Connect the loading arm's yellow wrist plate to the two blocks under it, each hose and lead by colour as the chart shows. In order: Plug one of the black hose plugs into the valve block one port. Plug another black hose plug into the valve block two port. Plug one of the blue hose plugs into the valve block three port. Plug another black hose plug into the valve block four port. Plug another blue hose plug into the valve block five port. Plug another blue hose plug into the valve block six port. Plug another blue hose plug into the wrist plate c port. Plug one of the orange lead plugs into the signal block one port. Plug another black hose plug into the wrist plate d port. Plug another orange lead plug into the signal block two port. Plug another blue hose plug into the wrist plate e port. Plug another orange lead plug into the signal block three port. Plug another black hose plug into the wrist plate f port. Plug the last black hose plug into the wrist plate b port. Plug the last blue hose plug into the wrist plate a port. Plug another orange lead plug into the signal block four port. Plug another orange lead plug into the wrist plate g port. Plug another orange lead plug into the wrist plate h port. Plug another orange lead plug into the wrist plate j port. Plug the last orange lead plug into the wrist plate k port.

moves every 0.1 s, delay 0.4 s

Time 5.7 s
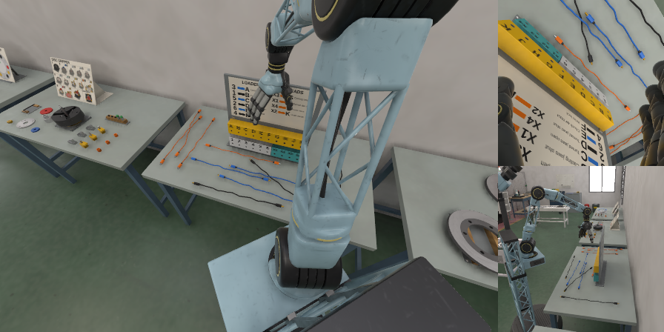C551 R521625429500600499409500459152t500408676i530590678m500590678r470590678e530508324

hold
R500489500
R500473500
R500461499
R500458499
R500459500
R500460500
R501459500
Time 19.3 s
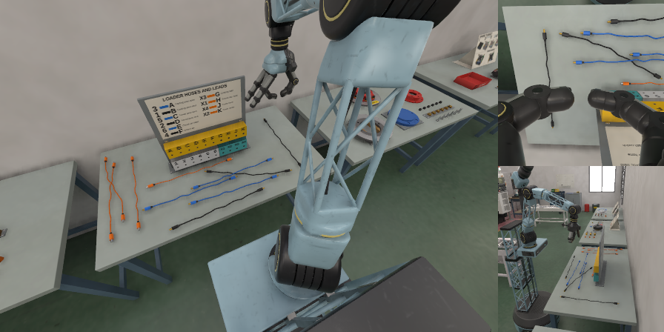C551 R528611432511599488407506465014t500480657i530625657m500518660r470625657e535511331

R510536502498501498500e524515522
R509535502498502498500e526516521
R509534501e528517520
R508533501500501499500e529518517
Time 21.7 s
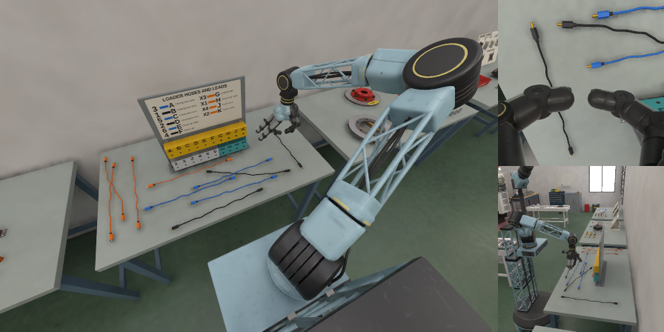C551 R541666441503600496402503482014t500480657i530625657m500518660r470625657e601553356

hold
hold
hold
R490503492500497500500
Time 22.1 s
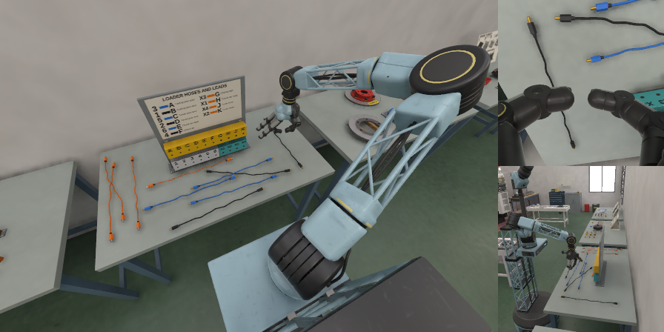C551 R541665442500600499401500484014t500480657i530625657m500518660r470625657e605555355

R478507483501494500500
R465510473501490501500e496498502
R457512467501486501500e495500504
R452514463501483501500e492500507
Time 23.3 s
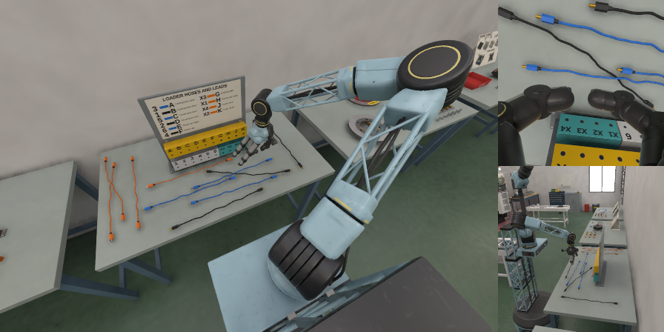C551 R507676416498600503417500444014t500480657i530625657m500518660r470625657e597555361

R449516460500474503500e467518531
R449515460500474503500e463519531
R449515459499474503500e459520532
R448515460499475503500e454521531
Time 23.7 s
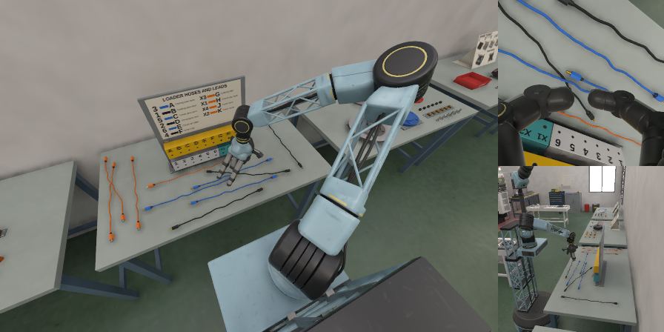C551 R482683396493600502447498415014t500480657i530625657m500518660r470625657e585561376

R448516460499476503500e450523529
R449515459499476503500e447525527
R449515460499477502500e442524524
R448515461499479502500e440525521
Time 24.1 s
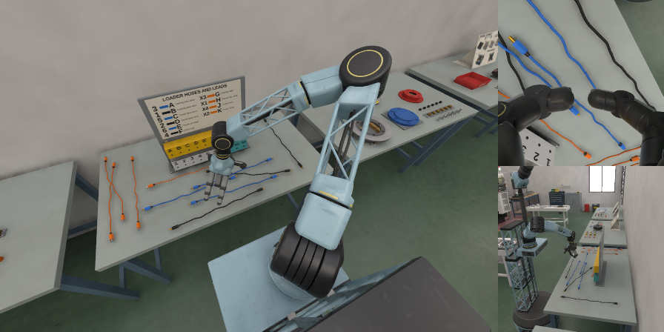C551 R460690380490599498483496402014t500480657i530625657m500518660r470625657e567568389

R448516460499480502500e438527517
R450515460499481502500e438524512
R453514463499484502500e441522507
R459512468499488502500e449518503
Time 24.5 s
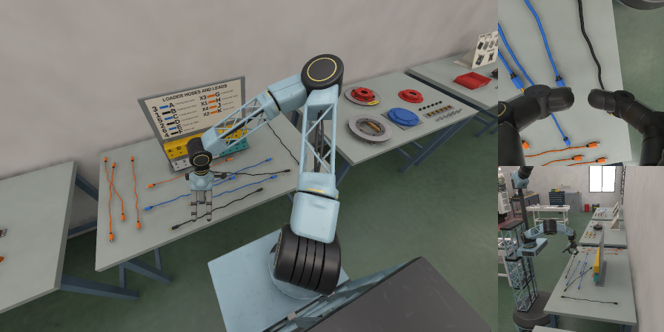C551 R441696365489599494513495401014t500480657i530625657m500518660r470625657e549576397

R469509475499492501500e460514500
R483504487499496501500
R494501496
R500499500500500501500
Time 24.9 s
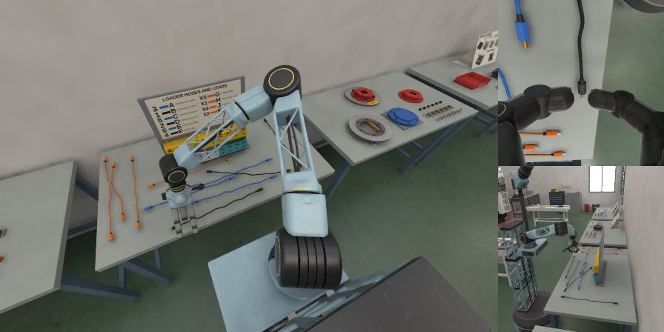C551 R418703347489599489542494409014t500480657i530625657m500518660r470625657e517588403

hold
R500502500
R500512502
R501523503500501501500
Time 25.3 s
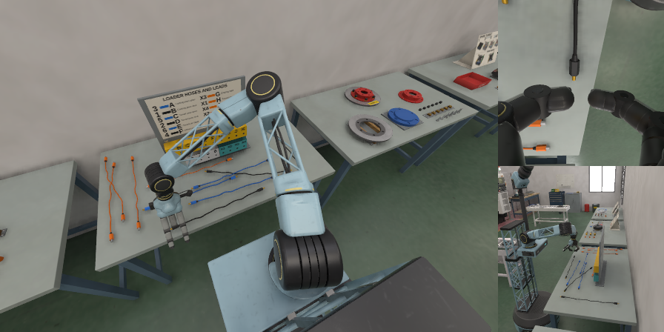C551 R412704342490599487546494412014t500480657i530625657m500518660r470625657e511590403

R501529504e498518505
R502529504e497521505
R502531503e496520505
R500532501e493521504
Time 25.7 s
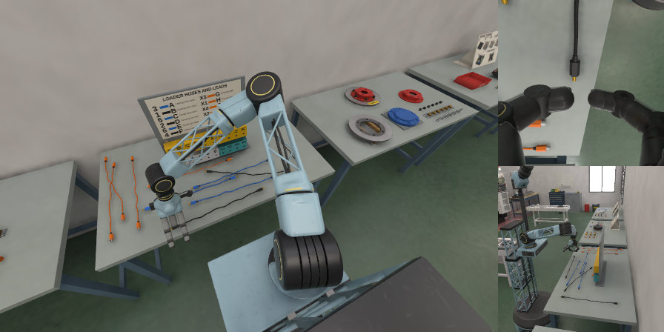C551 R411706342489599488547494412014t500480657i530625657m500518660r470625657e510590403

R500527500
R500519500t500501501m500498500
R500510500t500505501m500495500
R500505500t500505500
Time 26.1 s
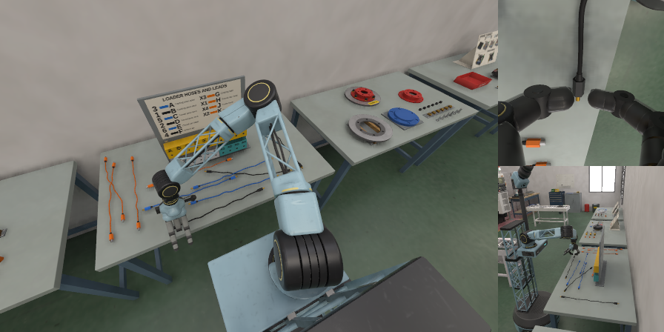C551 R412719344488599487546494411014t500480657i530625657m500518660r470625657e509599405

R500502500t500505500m500495500
Rt500504500m500495500
Rt500499500m500499500
Rt500507496i500498502m500487493r500498502
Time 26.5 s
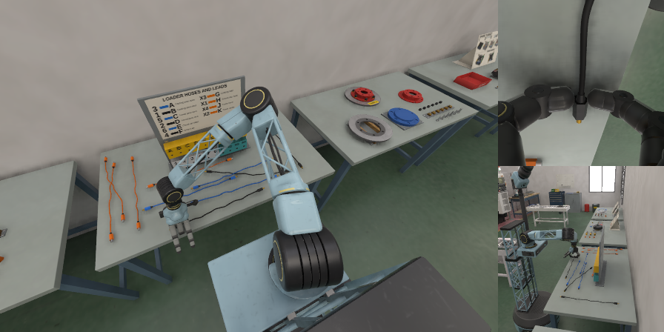C551 R412728344488599487546494411011t500481658i530625657m500516660r470625657e506604406

Rt500515490i500494505m500476483r500494505
R500499500t500520486i500491508m500469476r500491508
R500494500t500518488i500492507m500472480r500492507
R500482500500501500500t500515491i500492506m500477484r500492506
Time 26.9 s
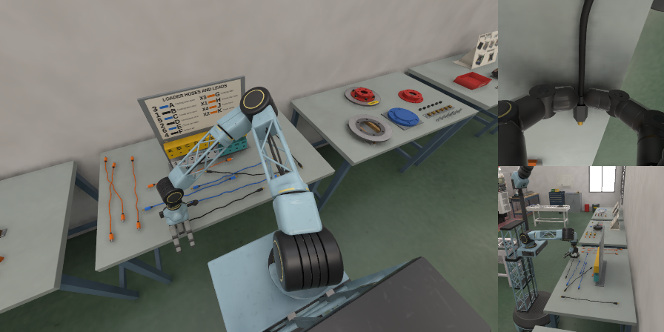C551 R412728344488599488546495411005t500485658i530625657m500513661r470625657e506604405

R500470500499501501500t500511494i500492506m500481489r500492506e513483499
R500457501496503507500t500509495i500491506m500485492r500491506e536486503
R501449503492505514500t500510495m500484491e559489505
R502446504490507518500t500508496i500501499m500487493r500501499e567485502
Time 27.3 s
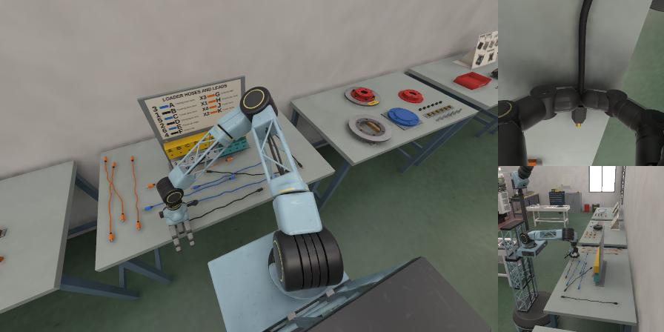C551 R412727344488599488546494411000t500486657i530617664m500510659r470617664e507602405

R501448504490507520500t500506497i500507495m500490495r500507495e567485498
R500449503490507521500t500504498i500512492m500494497r500512492e563478492
R501445504490507522500t500503498i500513491m500495497r500513491e564483489
R501437504490509523500i500512491r500512491e567494488
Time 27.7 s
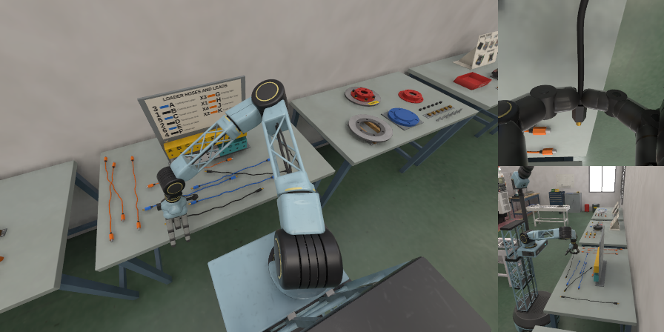C551 R412711344478596483542494410001t500486658i530604673m500510660r470604673e520597406

R500430505491510521500i500508493m500494497r500508493e564499487
R500427505493510517500i500506495r500506495e552491484
R499426504494511514500e542482481
R498425502495511513500e535477479
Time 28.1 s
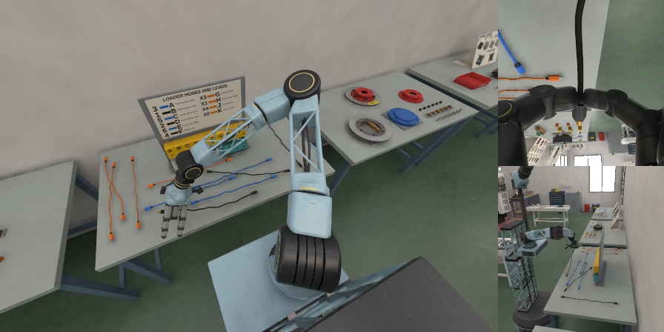C551 R411685346446581475533493406002t500486658i530612667m500511661r470612667e552588402

R499425503496511511500e530474477
R499424503497511509500e524469475
R495425502497512507500i500505496r500505496e517464474
R490426499497512506500e506460473
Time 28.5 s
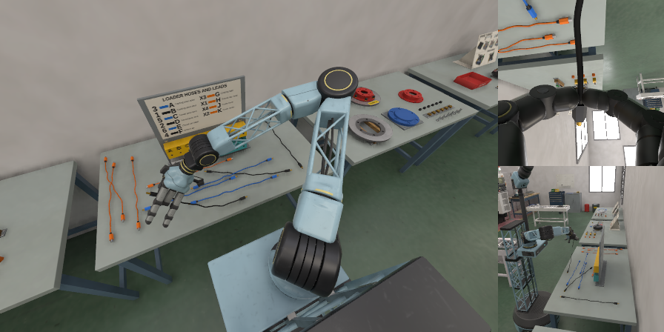C551 R411658347428566478521491403002t500485658i530615665m500511660r470615665e567582396

R480434494497511505500e491466482
R468450488498510503500e469475497
R458465485498509502500e452473499
R454479483499509501500e445469496
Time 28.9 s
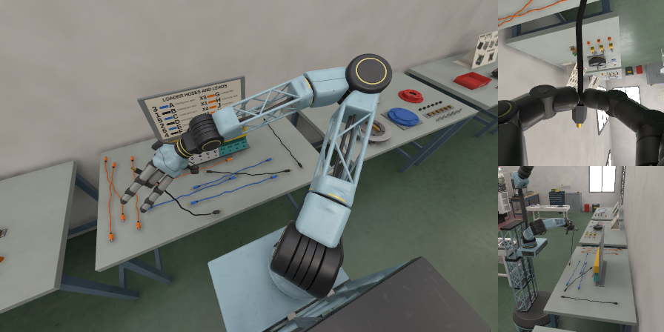C551 R409623349417555490504488401002t500485658i530617664m500511660r470617664e577564382

R455491480499509501500e442473496
R456498480499508501500e439480497
R456501482499508501500e439485497
R457501481499508501500e440488495
